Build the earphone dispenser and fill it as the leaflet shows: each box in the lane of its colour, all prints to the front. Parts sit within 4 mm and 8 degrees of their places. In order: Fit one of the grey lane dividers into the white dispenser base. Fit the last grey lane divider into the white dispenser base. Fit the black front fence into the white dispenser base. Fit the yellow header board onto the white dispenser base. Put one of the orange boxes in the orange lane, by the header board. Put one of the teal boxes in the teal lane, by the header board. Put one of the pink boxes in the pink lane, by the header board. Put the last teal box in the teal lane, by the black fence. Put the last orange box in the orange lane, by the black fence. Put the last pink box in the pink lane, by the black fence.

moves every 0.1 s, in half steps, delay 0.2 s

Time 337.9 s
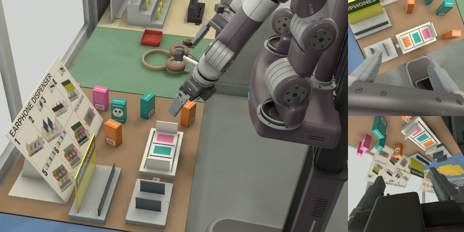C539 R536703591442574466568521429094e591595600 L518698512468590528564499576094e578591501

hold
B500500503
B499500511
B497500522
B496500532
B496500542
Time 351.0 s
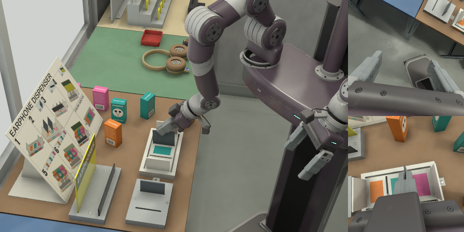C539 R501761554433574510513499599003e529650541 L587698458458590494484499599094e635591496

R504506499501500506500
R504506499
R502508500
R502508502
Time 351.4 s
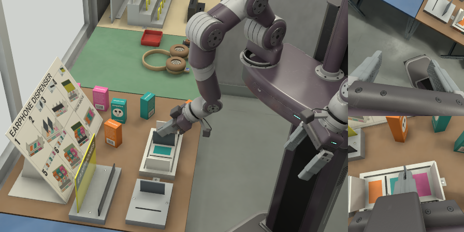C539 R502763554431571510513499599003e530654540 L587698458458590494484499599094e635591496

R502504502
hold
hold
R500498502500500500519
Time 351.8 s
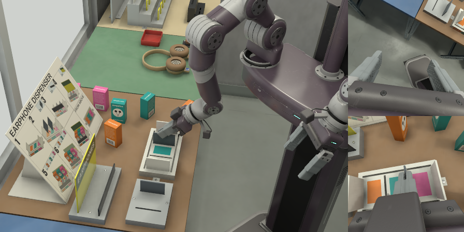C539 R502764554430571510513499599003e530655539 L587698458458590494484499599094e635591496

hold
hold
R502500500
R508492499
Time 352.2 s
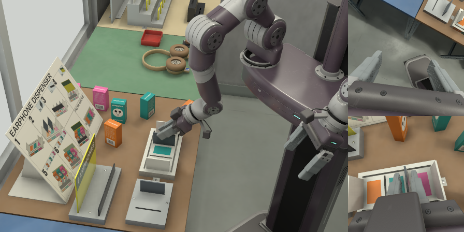C539 R502764554430571510513499599022e530655539 L587698458458590494484499599094e635591496

R518478499
R528466495
R535458489
R527462468
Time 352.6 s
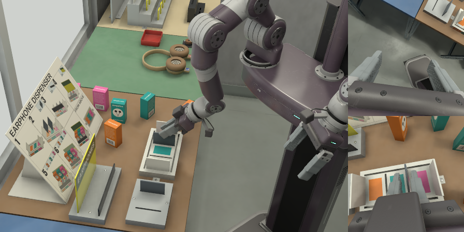C539 R504761554430571510513499599022e532654538 L587698458458590494484499599094e635591496

R510474435
R499484409
R494490395
R492492394
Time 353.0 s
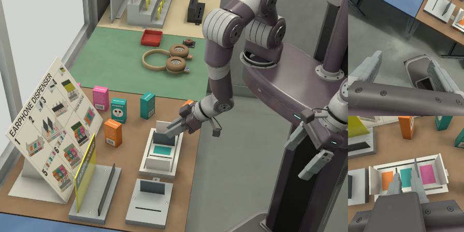C539 R508754544430571510513499599022e541646531 L587698458458590494484500599094e635591496

R490492396
R489492396
R489492398
R489492400
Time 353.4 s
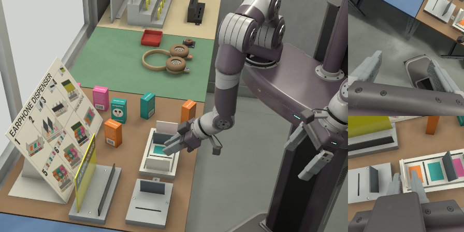C539 R506753520430571511514498599022e549643520 L587698457458590494484500599094e635591496

R486496407
R483506432
R480520469
R483520497
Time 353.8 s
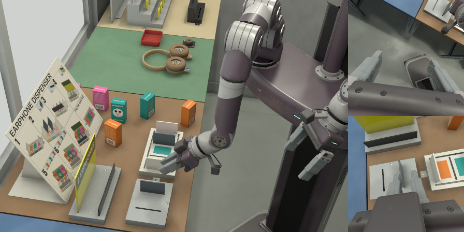C539 R504752499430571511514498599022e553644512 L587698457458590494484499599094e635591496

R491510506
hold
hold
hold
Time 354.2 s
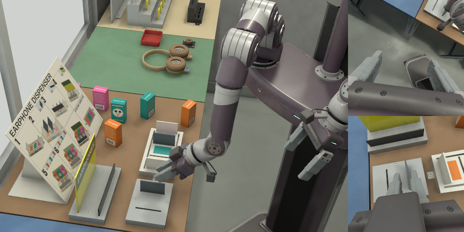C539 R501756497430571511513498599022e551649510 L587698457458590494484499599094e635591496

hold
hold
hold
R501498504
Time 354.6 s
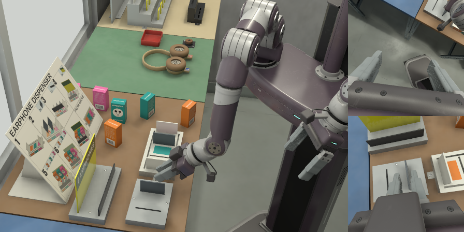C539 R501756497430571511513498599022e551649511 L587698457458590494484499599094e635591496

hold
hold
hold
R493512503500500500506
R483524505
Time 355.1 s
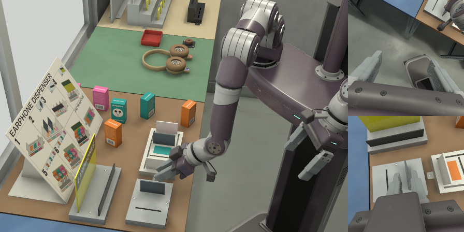C539 R501756497430571511513498599022e551648511 L587698457458590494484499599094e635591496

R477530506
R477530506498500500500
R479528506
R482522503
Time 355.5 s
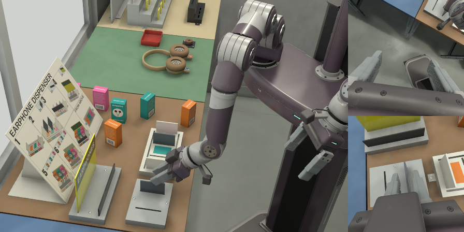C539 R498760498430571511513498599028e548653511 L587698457458590494484499599094e635591496

hold
R498502502
hold
hold
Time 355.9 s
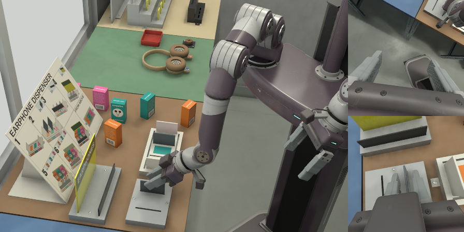C539 R494765499430571511514499599028e545658511 L587698457458590494484499599094e635591496

hold
hold
R500498502500500500472
hold
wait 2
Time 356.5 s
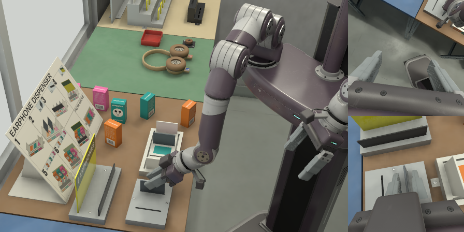C539 R494766499430571510514499599011e545658511 L587698457458590494484499599094e635591496

R502488502
R502472502
R501456504
R501444504
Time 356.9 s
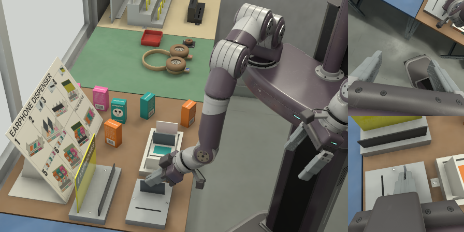C539 R494765499430571510514499599003e545657511 L587698457458590494484499599094e635591496

R503434516
R505430538
R510434561
R513444579
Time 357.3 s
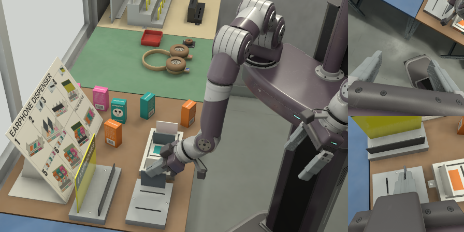C539 R494753500430571510513499599003e546646514 L587698457458590494484499599094e635591496

R514462593
R515486601
R515512599
R514536593
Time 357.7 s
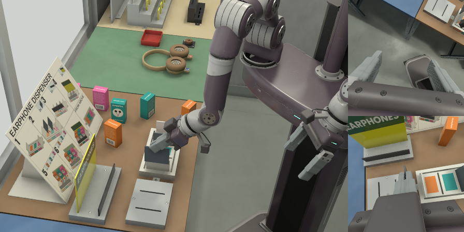C539 R496742515430571510513499599003e546633523 L587698457458590494485499599094e635591496

R513552577
R511560557
R506556533
R503546514
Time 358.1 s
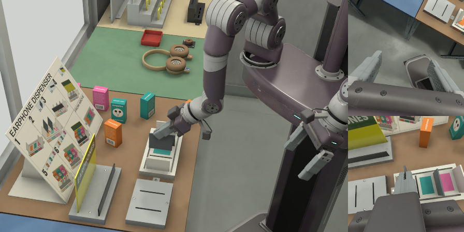C539 R499748535430571510513499599003e541638530 L587698458458590494484499599094e635591496

R503528504
R502510502
hold
hold
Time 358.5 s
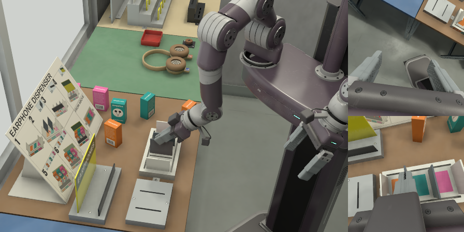C539 R500758539430571510514499599003e537648529 L587698457458590494484499599094e635591496

hold
hold
hold
R502498500
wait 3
R500500500500500498508
R500502500499500496500
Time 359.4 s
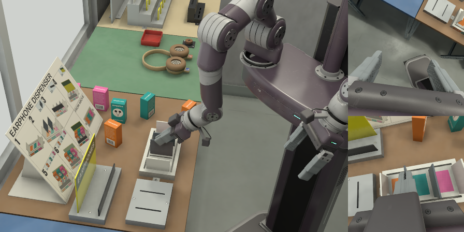C539 R500759539430571510514499599003e537648529 L587698457458590494484499599094e635591496

R500504502499500494500
R500506502
R500506500500500498500
R500504500
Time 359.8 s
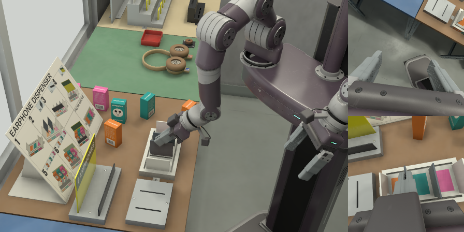C539 R500759539433573510514499599003e537648530 L587698457458590494484499599094e635591496

R498504502
R498504502
R498504500
R500504500500500502500
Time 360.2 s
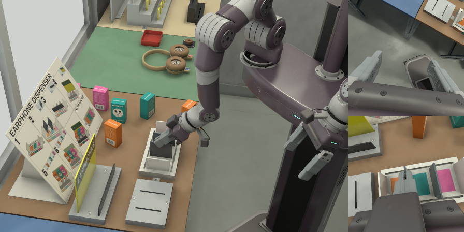C539 R499761539433574510514499599003e536649530 L587698457458590494484499599094e635591496

R502504502501500504500
R504506501501500506500
R504506501
R504506501500500502500
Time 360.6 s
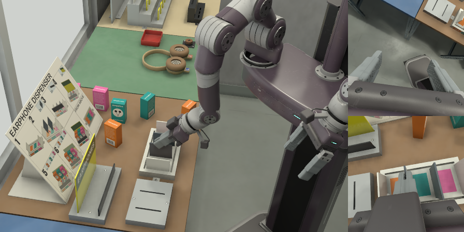C539 R499762539431572510514499599003e536651529 L587698458458590494484499599094e635591496

R502508502
R502508502
hold
hold
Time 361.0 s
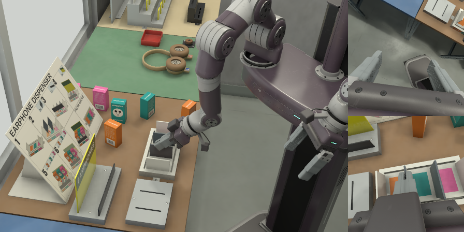C539 R500764539430571511514498599003e537654528 L587698457458590494484499599094e635591496

hold
R500500500500500500519
hold
hold
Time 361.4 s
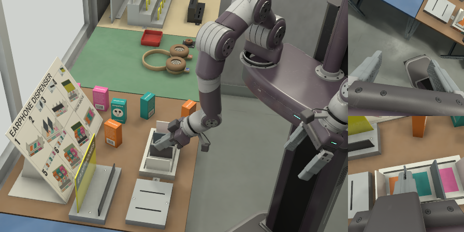C539 R500764539430571511514498599009e537654528 L587698458458590494484499599094e635591496

hold
R508490500
R518478501
R528466497500498500500
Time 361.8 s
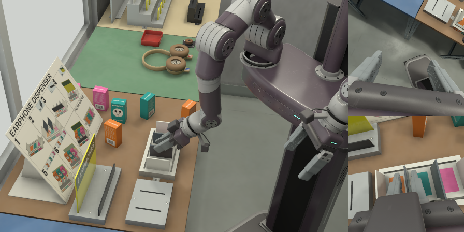C539 R500764538430571511514498599022e537654528 L587698457458590494484499599094e635591496

R533456492500496500500
R517460484500486500500
R490478478500474498500
R470494473499468496500
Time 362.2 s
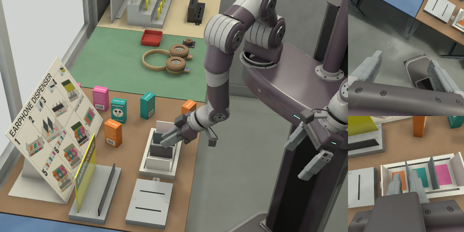C539 R505757537430571509511498599022e542648527 L587698457458590494484499599094e635591496

R462498473499464496500
R462498471500462498500
R464498470500462498500
R466498470499462496500
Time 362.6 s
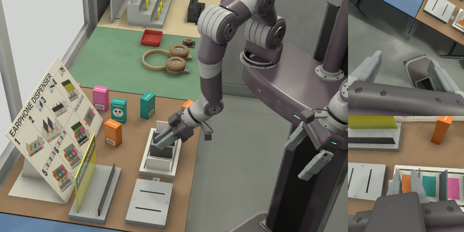C539 R499755531432573491486498599022e537644532 L587698458458590494484499599094e635591496

R466496472499462496500
R467496474502464498500
R466498472502464498500
R468500471501462496500
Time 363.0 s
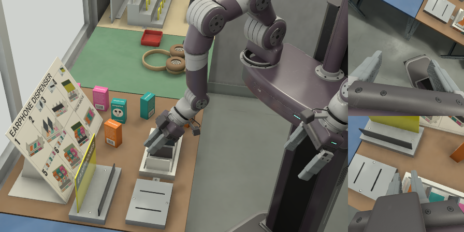C539 R491755524439574473458499591022e530643540 L587698458458590494484499599094e635591496

R468498471501462496500
R468496471502464498500
R468496473502464498500
R468496473502462498500
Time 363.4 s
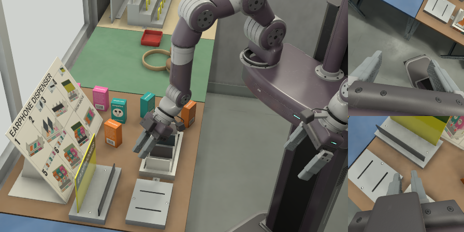C539 R484755517451576458435499576022e524642546 L587698458458590494484499599094e635591496

R468498473502462498500
R468498473502464498500
R471496475502464498500
R471496475504462497500
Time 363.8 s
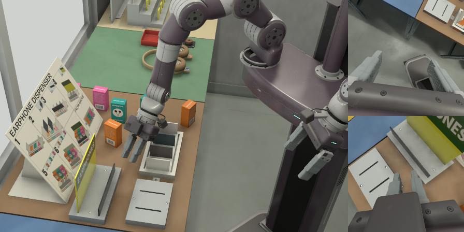C539 R477755511465578448416500555022e518644550 L587698458458590494484499599094e635591496

R471498475504462499500
R471500475502462500500
R470504473502464500500
R473512477502474500500
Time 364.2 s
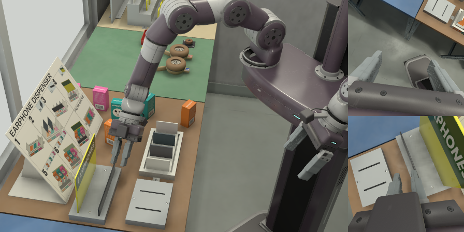C539 R469755505482579442404500530022e511647550 L587698458458590494484499599094e635591496

R480522481502488500500
R490522488
hold
R502498500500500502500
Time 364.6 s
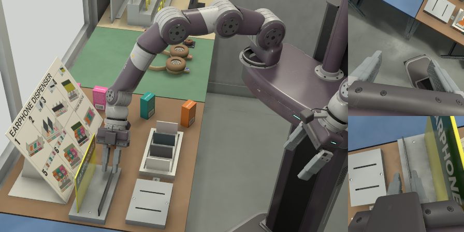C539 R464759500492581441401501514022e507655549 L587698458458590494484499599094e635591496

hold
hold
R498512490498500500504
R496526480
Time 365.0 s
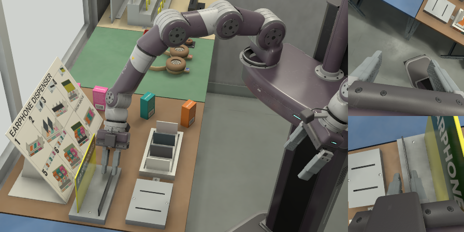C539 R464760500492581441401500514022e507657549 L587698458458590494484499599094e635591496

R496534476
R496534476500498500500
R496532480
R497524486
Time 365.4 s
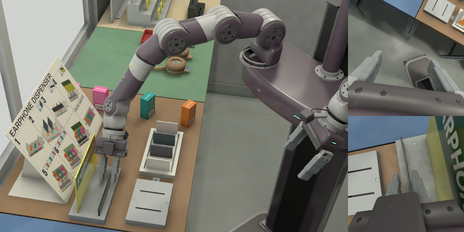C539 R463766496492580441401500514026e507663547 L587698458458590494484499599094e635591496

R499512492
hold
hold
hold
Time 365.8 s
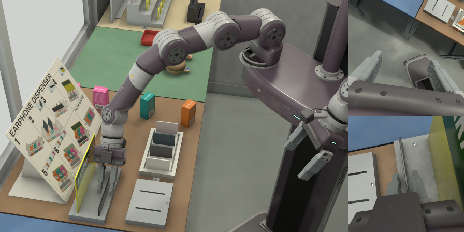C539 R462771493493580441401500513026e507670545 L587698458458590494484499599094e635591496

hold
R502498502498500500474
hold
hold
hold
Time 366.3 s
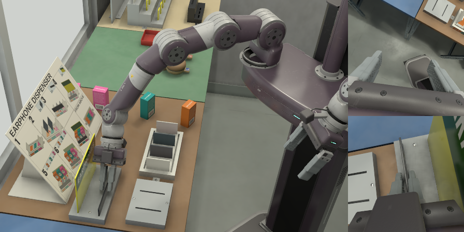C539 R462771493492580440401500513003e507671545 L587698458458590494484499599094e635591496

R502494500
R502478500
R502460502
R502444502
R504432501
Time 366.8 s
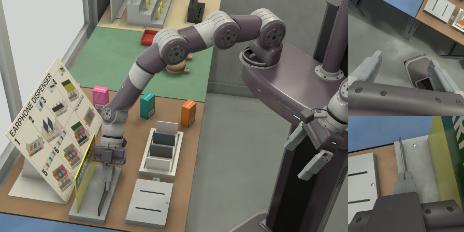C539 R462769493492580440401500513003e507669545 L587698458458590494484499599094e635591496

R511418506
R521414516
R546438540
R571466562
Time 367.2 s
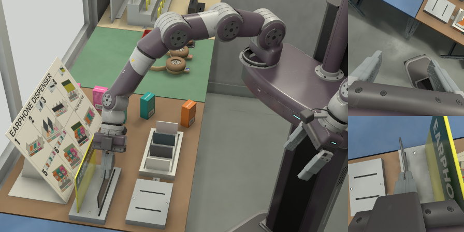C539 R462755493492580440401500513003e508655546 L587698458458590494484499599094e635591496

R583486572502500498500
R585496571
R585500571
R585502573
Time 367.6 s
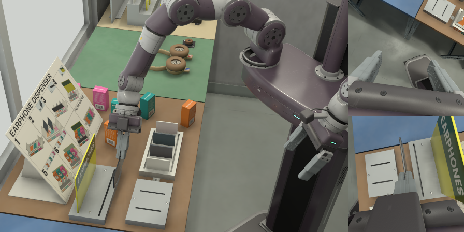C539 R475746505491580440401500514003e512639552 L587698458458590494484499599094e635591496

R587502573
R587502571
R587502573
R585504573
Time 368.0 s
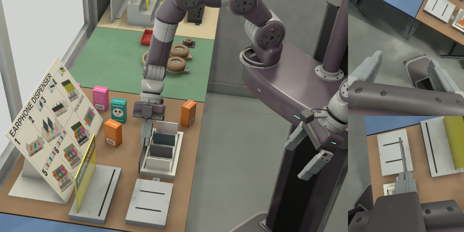C539 R492746520492580440401500514003e517633560 L587698458458590494484499599094e635591496

R583514572502500500500
R577530565
R551554541
R519572517
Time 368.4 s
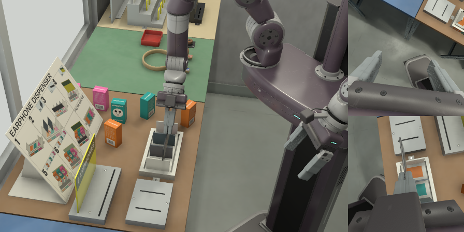C539 R510747536491580440401500514003e520631572 L587698458458590494484499599094e635591496

R505564503
R500546500
R502522500
hold
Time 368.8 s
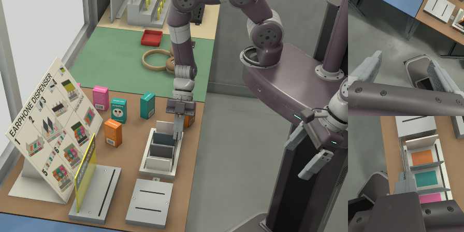C539 R516760541492580440401500514003e516644577 L587698458458590494484499599094e635591496

hold
hold
R498500498500500500508
R495502497502498500500
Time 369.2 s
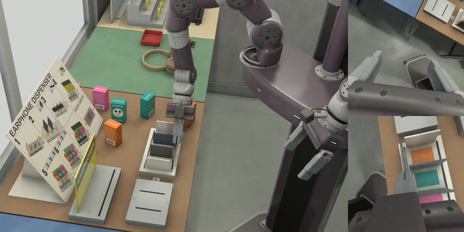C539 R516763541492580441401500514003e515647576 L587698458458590494484499599094e635591496

R497502496
R500502498
R500504500
R502504500502500500500
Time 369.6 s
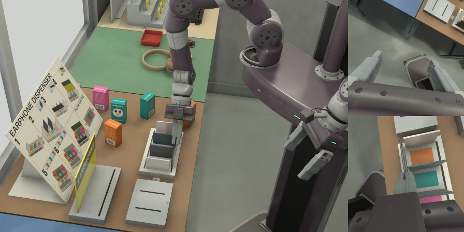C539 R515764541493581442401500513003e515647575 L587698458458590494484500599094e635591496

R502504500
R500504498
R500504498
R502504498498500500500
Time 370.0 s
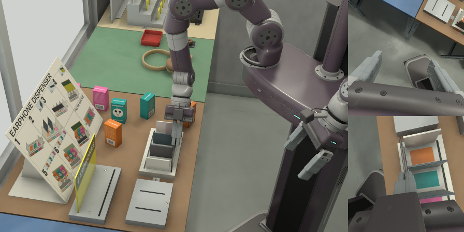C539 R515765541493581442401501513003e515648575 L587698458458590494484500599094e635591496

R502506500496500501500
R502508502496500501500
R502508502
R500506502498500500500
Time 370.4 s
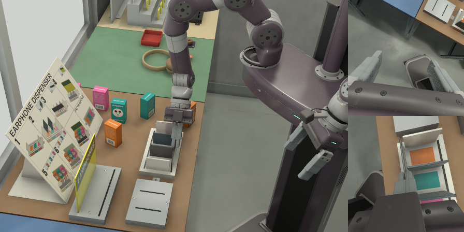C539 R515766540493581441401501513003e514650575 L587698458458590494484499599094e635591496

R502506502
R502508502
hold
R502500500500500502508
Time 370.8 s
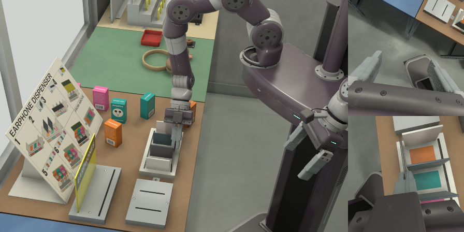C539 R515768541493580440401501513003e514653576 L587698458458590494484499599094e635591496

hold
hold
hold
hold
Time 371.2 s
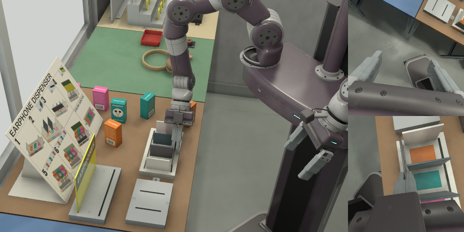C539 R515769541492579440401500513004e514654576 L587698458458590494484499599094e635591496

R500500500500500500517
hold
R502498500
hold
R503490506
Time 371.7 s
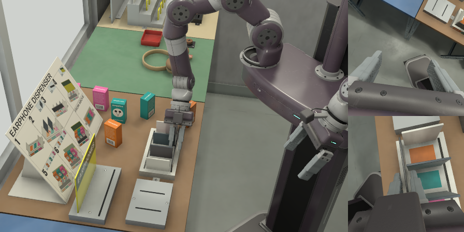C539 R515769541492579440401500513021e514654576 L587698458458590494484499599094e635591496

R503476518
R500462522
R492450520
R468446504
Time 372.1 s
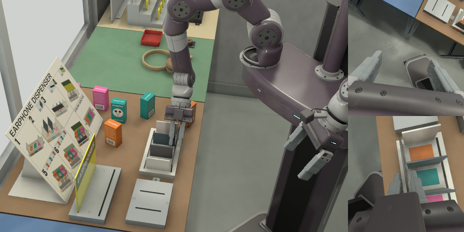C539 R515766543492579440401500513021e514651578 L587698458458590494484499599094e635591496

R440450473498500500500
R422454452496500501500
R416454445
R417454447496500503500
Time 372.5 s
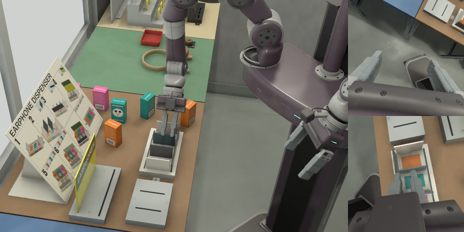C539 R506755541492579439401500513021e515641578 L587698458458590494484500599094e635591496

R417454449
R417454449496500503500
R415452447494500503500
R417452449
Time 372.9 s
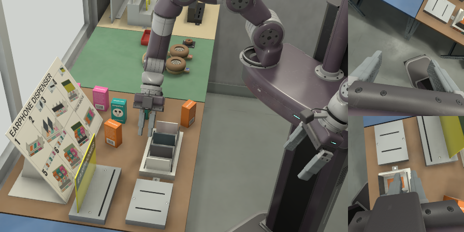C539 R487745529491578438401499513021e514634569 L587698458458590494484500599094e635591496

R417452449496500503500
R417454449496502503500
R417454449496502503500
R419456450496500503500
